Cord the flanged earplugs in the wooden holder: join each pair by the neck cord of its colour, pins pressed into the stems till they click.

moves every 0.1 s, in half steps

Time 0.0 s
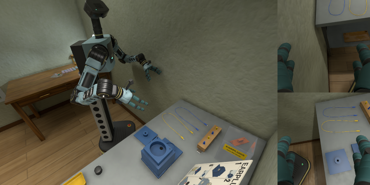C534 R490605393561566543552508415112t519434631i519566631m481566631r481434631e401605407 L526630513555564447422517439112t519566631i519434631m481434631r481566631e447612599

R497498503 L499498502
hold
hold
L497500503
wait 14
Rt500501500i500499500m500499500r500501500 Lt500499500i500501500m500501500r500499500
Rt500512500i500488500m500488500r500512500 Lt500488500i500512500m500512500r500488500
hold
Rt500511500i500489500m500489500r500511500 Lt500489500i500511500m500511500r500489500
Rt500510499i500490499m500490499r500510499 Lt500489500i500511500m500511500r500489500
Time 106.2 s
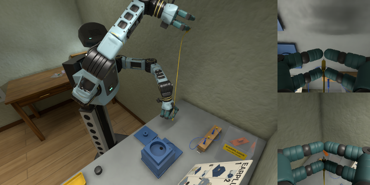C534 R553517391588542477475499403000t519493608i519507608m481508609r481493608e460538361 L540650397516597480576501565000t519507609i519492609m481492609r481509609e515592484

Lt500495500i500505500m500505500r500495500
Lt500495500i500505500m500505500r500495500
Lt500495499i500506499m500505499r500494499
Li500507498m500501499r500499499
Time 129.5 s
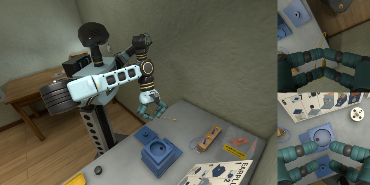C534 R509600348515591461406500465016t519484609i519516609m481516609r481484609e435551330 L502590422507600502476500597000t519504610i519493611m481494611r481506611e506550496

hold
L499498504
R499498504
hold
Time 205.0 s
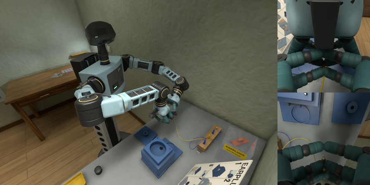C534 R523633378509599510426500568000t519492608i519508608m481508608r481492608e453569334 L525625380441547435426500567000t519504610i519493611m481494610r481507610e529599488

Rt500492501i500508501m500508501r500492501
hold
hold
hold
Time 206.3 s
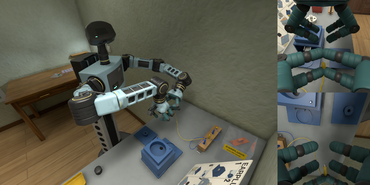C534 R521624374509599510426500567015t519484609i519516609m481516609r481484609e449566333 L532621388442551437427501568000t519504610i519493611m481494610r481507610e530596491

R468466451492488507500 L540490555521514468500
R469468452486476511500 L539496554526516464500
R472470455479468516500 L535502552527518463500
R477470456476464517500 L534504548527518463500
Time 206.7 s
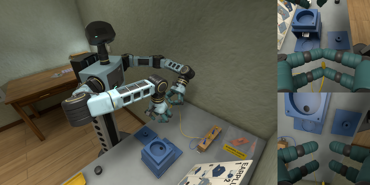C534 R516619366503600503418500557015t519484609i519516609m481516609r481484609e445565332 L538621396448569449434505575000t519504610i519493611m481494610r481507610e531589492

R478470457473464517500 L532506546527518463500
R478470457472462516500 L530506545526518462500
R478468457470462515500 L530508545526518462500
R477468458472462513500 L530508545526516462500
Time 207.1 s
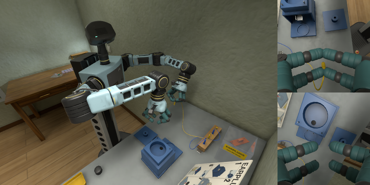C534 R513615358495599488408500539015t519484609i519516609m481516609r481484609e445563333 L544623403460584465442507582000t519504610i519493611m481494610r481506610e531583491

R477468458470462512500 L530508545527516463500e493462492
R479470460470462509500 L532508546527516463500e493462492
R479472462471466507500e489484504 L534508548526518462500
R482474468474470507500 L535508549526518462500
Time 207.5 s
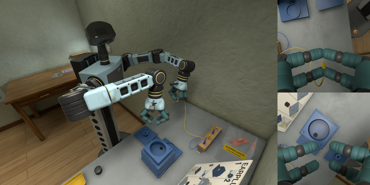C534 R509610351495596472402501520015t519484609i519516609m481516609r481484609e444561333 L549625411476595481452505587000t519504610i519493611m481494610r481507610e530577491

R484480475478476505500 L537508553526518462500
R489484481485480503500 L540510555527516463500
R493490489490486502500 L543508558525514466500
R497492495 L543506558520512472500
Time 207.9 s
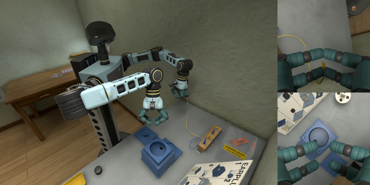C534 R508608347497593464400500509015t519484609i519516609m481516609r481484609e441560333 L557626420494600496460502592000t519504610i519493611m481494610r481507610e529573492

R497496500497498500500 L540504553512508482500
L535504546
L525502536
hold
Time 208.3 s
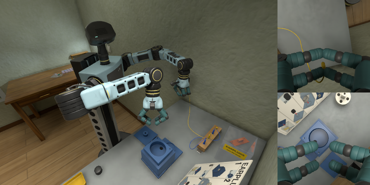C534 R508607347497593463400500509015t519484609i519516609m481516609r481484609e441560333 L562627426500600500463500593000t519504610i519493611m481494610r481507610e530573496

hold
hold
hold
hold
B500500497
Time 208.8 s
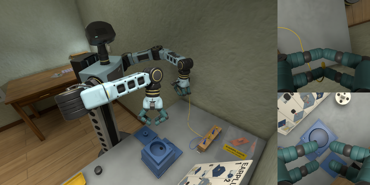C534 R508607347497593463400500509015t519484609i519516609m481516609r481484609e441560333 L563627427500600500463500593000t519504610i519493611m481494610r481507610e530573497

B502501488
B504501475
B505502462
B507503451
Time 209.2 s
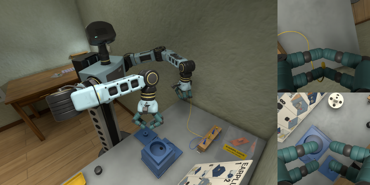C534 R500607340493593463402500518015t519484609i519516609m481516609r481484609e434560332 L562627415500600500471500596000t519504610i519493611m481494610r481507610e534573489

B509503441
B510503434
B510503429
B510504426
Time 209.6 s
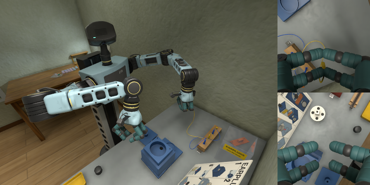C534 R479607327486593465407500538015t519484609i519516609m481516609r481484609e415560333 L555627388500600500491500600000t519504610i519493611m481494610r481507610e543573467

B511504425
B511503428
B510503433
B508503440
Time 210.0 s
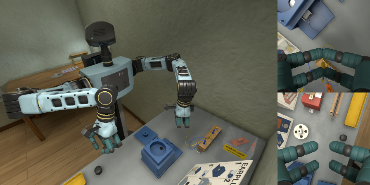C534 R456607318479593469418500557015t519484609i519516609m481516609r481484609e393560338 L543627361500600500513500599000t519504610i519493611m481494610r481506610e548573441

B507503448
B506502459
B504501472
B502501485
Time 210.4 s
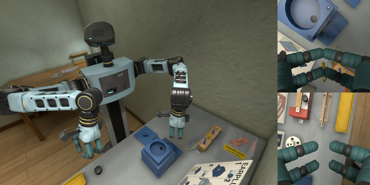C534 R443607316476593472424500565015t519484609i519516609m481516609r481484609e381560343 L534627349500600500524500597000t519504610i519493611m481494610r481507610e548573425

hold
hold
hold
hold
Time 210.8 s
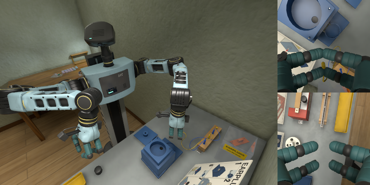C534 R443607316475593472425500566015t519484609i519516609m481516609r481484609e380560344 L534627349500600500524500597000t519504610i519493611m481494610r481507610e548573425

hold
hold
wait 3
L515500504499502502500
L530500504497504500500
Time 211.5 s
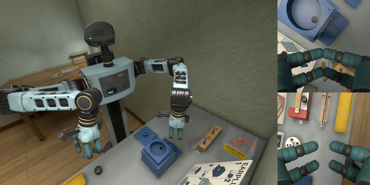C534 R442607316475593472425500566015t519484609i519516609m481516609r481484609e380560344 L534627349499600500524500597000t519504610i519493611m481494610r481507610e548573425

L552502506496506502500
L571504511494508501500
L594508517494510501500
L612512524493510499500
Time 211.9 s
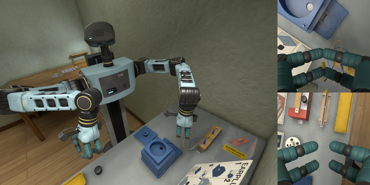C534 R442607316476593472425500566015t519484609i519516609m481516609r481484609e380560344 L544628350499600497528503596000t519504610i519493611m481494610r481507610e552574428

L621514531494512498500e530514537
L625516539494512498500e529508541
L622518547495510496500
L619520553497510495500
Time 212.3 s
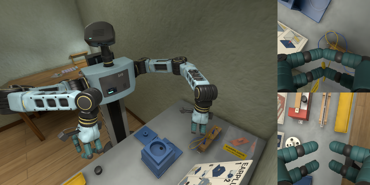C534 R443607316475593472425500566015t519484609i519516609m481516609r481484609e380560344 L564630355499600494535506594000t519504610i519493611m481494610r481507610e557576435

L617522559498510493500
L615522564499510494500
L611522569501508493500
L607524574502508494500
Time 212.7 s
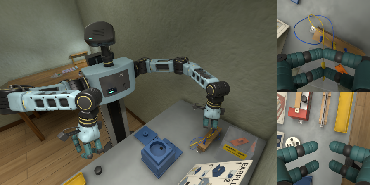C534 R443607316475593472425500566015t519484609i519516609m481516609r481484609e380560344 L583634364501600493540506592000t519504610i519493611m481494610r481507610e561579442

L602524580503508493500e517508539
L597524583503508493500
L585520579505506494500
L572518571504506495500
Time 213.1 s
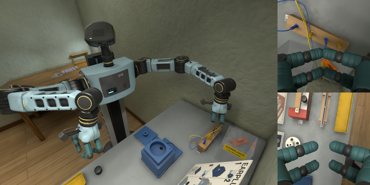C534 R443607316475593472425500566015t519484609i519516609m481516609r481484609e380560344 L599638377504600495544503590000t519504610i519493611m481494610r481507610e564581450

L554514557504504495500
L539510544503504497500
L523504529503502497500
hold
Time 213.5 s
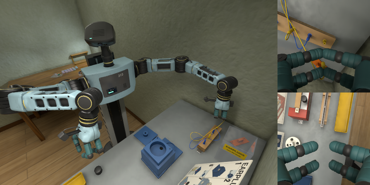C534 R443607316475593472425500566015t519484609i519516609m481516609r481484609e380560344 L607640385506600496546501589000t519504610i519493611m481494610r481507610e565582453

hold
hold
hold
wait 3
L496498499
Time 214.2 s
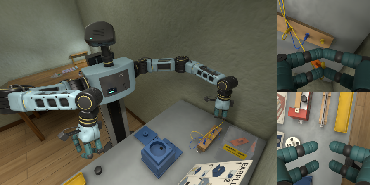C534 R443607316475593472425500566015t519484609i519516609m481516609r481484609e380560344 L607640385506600497546500589000t519504610i519493611m481494610r481507610e565582454

hold
hold
hold
L497500503
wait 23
